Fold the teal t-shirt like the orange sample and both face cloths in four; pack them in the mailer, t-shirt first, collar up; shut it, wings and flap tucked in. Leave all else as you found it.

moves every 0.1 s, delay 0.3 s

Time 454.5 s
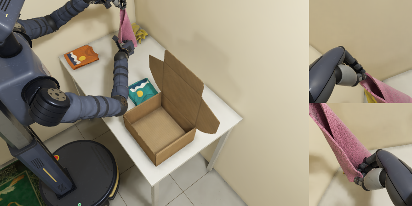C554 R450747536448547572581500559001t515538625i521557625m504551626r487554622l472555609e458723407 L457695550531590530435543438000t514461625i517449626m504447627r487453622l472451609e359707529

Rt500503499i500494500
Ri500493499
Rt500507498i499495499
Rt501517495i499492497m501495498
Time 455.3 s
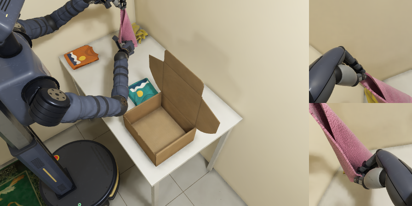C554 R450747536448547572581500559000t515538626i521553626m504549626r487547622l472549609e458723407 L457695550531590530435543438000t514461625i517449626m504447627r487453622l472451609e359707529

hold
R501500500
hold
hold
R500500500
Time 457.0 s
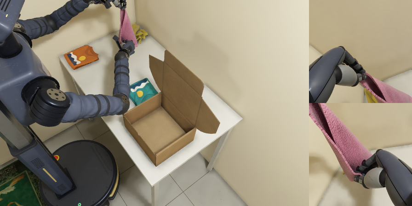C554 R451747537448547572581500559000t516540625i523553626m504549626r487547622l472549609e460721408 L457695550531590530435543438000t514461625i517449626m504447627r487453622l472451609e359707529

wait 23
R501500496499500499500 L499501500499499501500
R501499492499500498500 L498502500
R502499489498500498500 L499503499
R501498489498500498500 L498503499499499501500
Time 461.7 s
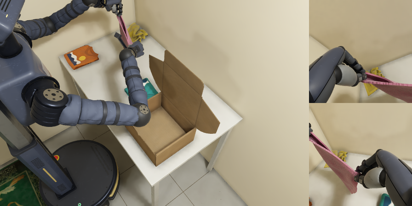C554 R467728506459571558578494562000t516541625i523553626m504549626r487547622l472549609e484706384 L451705550520596522437530429000t515461625i517449626m504448627r487453622l472451609e357709528

R511485500497500497500 L497504500498499501500
R510486501497500497500 L497504500498499501500
R508487501497500497500 L497504501499499501500
R507488501498499497500 L497504501499499501500
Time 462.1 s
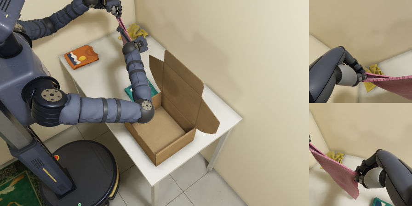C554 R472722505462575554577493564000t516541625i523553626m504550626r487547622l472549609e487699384 L449708550517596520437527427000t515461625i517449626m504448627r487453622l472451609e356710528

R507489502498499497500 L497504501499499501500
R506490502498500497500 L497503500499499502500
R505492502498500498500e502489504 L497503501
R504494501e502490503 L498503501500499501500
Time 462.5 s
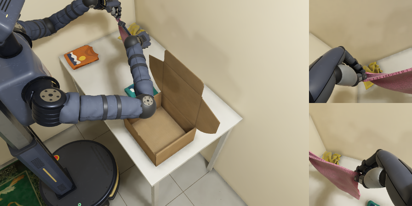C554 R476715505465579551576492564000t516541625i523553626m504550626r487547622l472549609e489693386 L448710550516597518438524425000t515461625i517449626m504448627r487453622l472451609e356710528

R503496501499500499500 L498502501
R502499499
hold
hold
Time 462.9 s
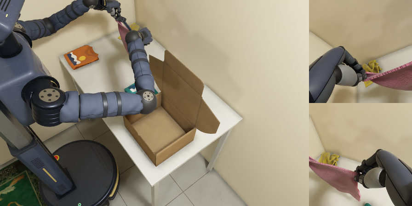C554 R478712506467581548575492565000t516541625i523553626m504550626r487547622l472549609e490689388 L447711550514598517438522424000t515461625i517449625m504448627r487453622l472451609e356710528

hold
hold
hold
hold
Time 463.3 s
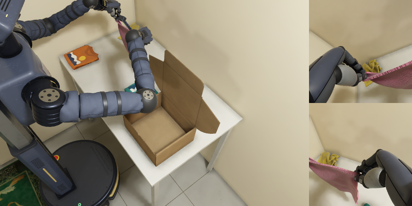C554 R478712506468582548575492565000t516541625i523553626m504550626r487547622l472549609e490688388 L447711550514598517438522424000t515461625i517449625m504448627r487453622l472451609e356710528

hold
hold
hold
hold
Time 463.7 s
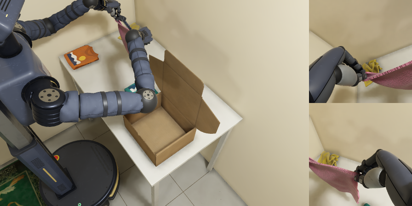C554 R478712507468582548575492565000t516541625i523553626m504550626r487547622l472549609e490688388 L447711550514598517438522424000t515461625i517449625m504448627r487453622l472451609e356710528

hold
hold
hold
hold
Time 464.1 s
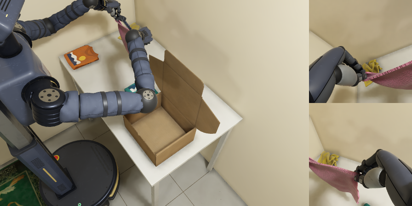C554 R478712506468582548575492565000t516541625i523553626m504550626r487547622l472549609e490688388 L447711550514598517438522424000t515461625i517449625m504448627r487453622l472451609e356710528

hold
hold
hold
hold
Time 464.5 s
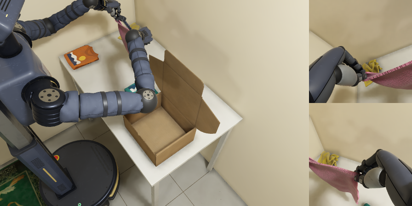C554 R478712506468582548575492565000t516541625i523553626m504550626r487547622l472549609e490688388 L447711550514598517438522424000t515461625i517449625m504448627r487453622l472451609e356710528

hold
hold
R500497500500500498500 L499504500498501499500
R498494501499500496500 L500507498495502497500
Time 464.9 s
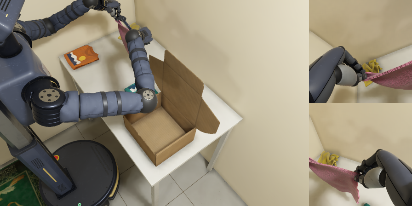C554 R478712506468582548575492565000t516541625i523553626m504550626r487547622l472549609e490688388 L447711550514598517438522424000t515461625i517449625m504448627r487453622l472451609e356710528

R496492503498500495500 L500510497493503495500
R495491504497500494500 L501512496493504494500
R494489504497500493500 L502514495492504494500
R494488504497500493500 L503515495491504493500
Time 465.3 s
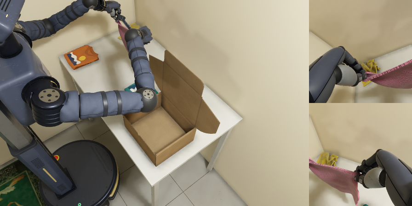C554 R478711507469582548575490565000t516541625i523553626m504550626r487547622l472549609e490687389 L447712549515598514438521424000t515461625i517449625m504448627r487453622l472451609e354711527

R493488505497500492500 L503515494490504493500
R493488505497499492500 L502515494490504493500e486508495
R492488505496499492500 L502516494490504492500
R493488505496500492500 L502517494490504492500
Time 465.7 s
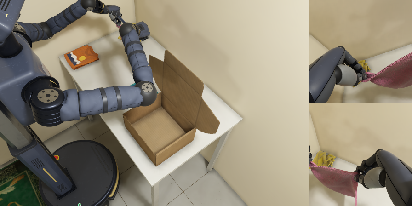C554 R476707508477587544574486566000t516541625i523553626m504550626r487547622l472549609e489683394 L448718547524597502436517425000t515461625i517449625m504448626r487453622l472451609e350715525

R493487505497500492500 L503516494490505493500
R494488505497500493500 L503515494490504493500
R495489505497499493500 L503514495491504493500
R495491504497499493500 L502514495492503494500
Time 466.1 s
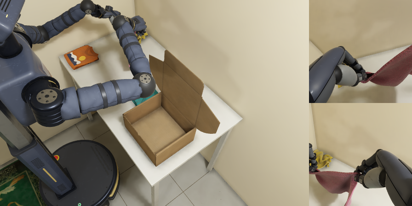C554 R473701510489592538571480567000t516541625i523553626m504550626r487547622l472549609e488678400 L450726543536592484433513427000t515461625i517449625m504448626r487453622l472451609e344719522

R495492503498500494500 L501512496493503495500
R496493502498500496500 L501510497495503496500
R498495501499500498500 L501505498497501498500
hold
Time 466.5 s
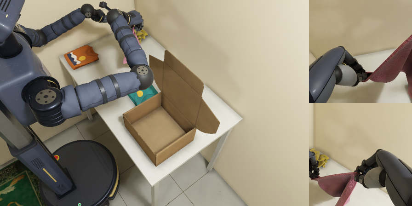C554 R471697512499594534568476569000t516541625i523553626m504550626r487547622l472549609e486673405 L452731541543585469430510430000t515461625i517449625m504449626r487453622l472451609e341723519

hold
hold
L498503502498501499500
R500498500 L496504504496502498500t501482493i503509497m500502498r500495501l499495501
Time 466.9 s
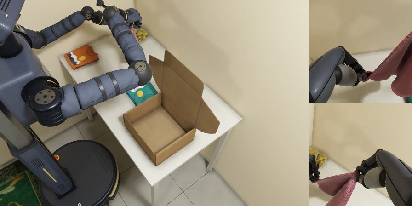C554 R470695513503595532567474569000t516541625i523553626m504550626r487547622l472549609e485671407 L452734540546581464428509431000t515461625i517449625m504449626r487453622l472451609e340724517

L494505506495503498500t500501498i504494500m500490499r499484501l498486501
L493506506494503497500t499515499i503483501m500486500r500479501l499479501
L493506507493503496500t498518499i502478499m500481500r500481499l501480500
L492507508492503496500t496519499i501481498r501489499l502488499
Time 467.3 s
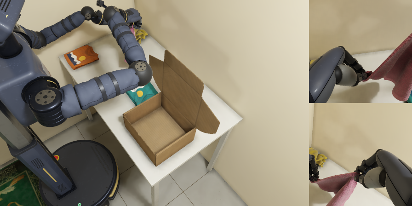C554 R470695513503595533567474569000t516541625i523553626m504550626r487547622l472549609e485671407 L452734540546580462428509431000t516461625i517449625m504449626r487453622l472451609e339724517

L493505508492504496500t499508500i500492499r500494499l502494499
L493505507492504496500t500501500
L493506507492504495500i500502501r500499500
L493506507492503495500
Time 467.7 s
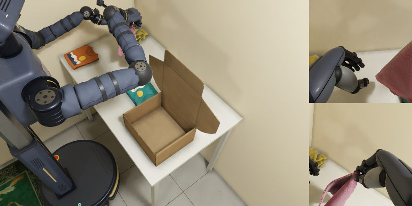C554 R470695513503594533568474569000t516541625i523553626m504550626r487547622l472549609e485671407 L449737543548572451425505434033t515477624i521429625m504430625r487430622l472428610e337724517

L494505506492503496500
L494505505493503497500
L495504505494503497500
L496503504495502497500
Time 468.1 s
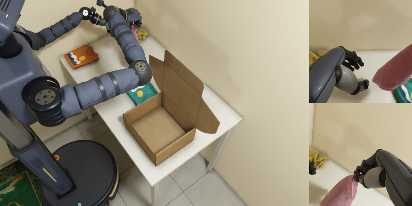C554 R470695513503594533568474569000t516541625i523553626m504550626r487547622l472549609e485671407 L446739545550563441422503438036t515479624i521428625m504428625r487428621l473426609e338725516

hold
hold
hold
L500500500
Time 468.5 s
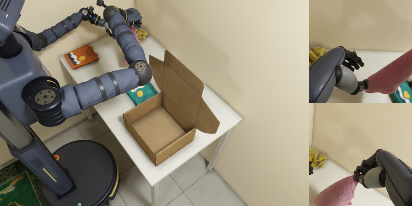C554 R470695513503594533568474569000t516541625i523553626m504550626r487547622l472549609e485671407 L444740547550553432419501441035t515478624i521429625m504428625r487428622l473426609e339726515

hold
hold
hold
hold
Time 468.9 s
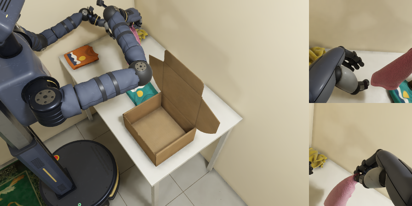C554 R470695513503594533568474569000t516541625i523553626m504550626r487547622l472549609e485671407 L444740547550553432419501441035t515478624i521429625m504428625r487428622l473426609e340726515

hold
hold
hold
hold
